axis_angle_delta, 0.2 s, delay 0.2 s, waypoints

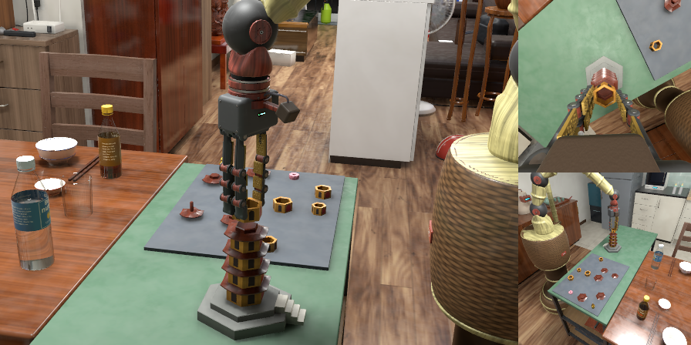R 531 338 217, 0 -1 -100, -50 -87 0, 44. Base. Camera 337 1301 649, 17 -92 -37, -98 -19 2

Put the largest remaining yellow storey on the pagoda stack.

position: 0.0 0.0 -1.4; rotation: 0.60 0.78 0.19 0.3; gripper: 3.7
base: 0.0 0.0 0.0
